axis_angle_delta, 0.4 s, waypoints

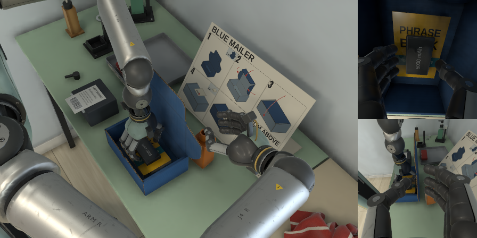R 506 -241 322, -10 93 -34, 99 11 -1, 23, tips 0 -21 145, 23 19 147, 0 19 147, -23 19 147. L 399 -31 59, 0 0 -100, 99 11 0, 65, tips 0 41 144, 23 -42 147, 0 -41 147, -23 -41 147. Base. Camera 173 -669 1041, 29 54 -79, 88 -48 0

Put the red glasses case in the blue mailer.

right position: -0.1 0.0 0.0; rotation: -0.75 -0.65 0.06 0.1; gripper: 2.3; thumb: 0.0 0.0 0.0; index: 0.0 0.0 0.1; middle: 0.0 0.0 0.1; ring: 0.0 0.0 0.1
left position: -2.0 4.0 5.3; rotation: 0.33 0.50 -0.80 0.6; gripper: 6.2; thumb: 0.0 0.0 0.0; index: 0.0 0.3 0.0; middle: 0.0 0.2 0.0; ring: 0.0 0.2 -0.1
base: 0.0 0.0 0.0
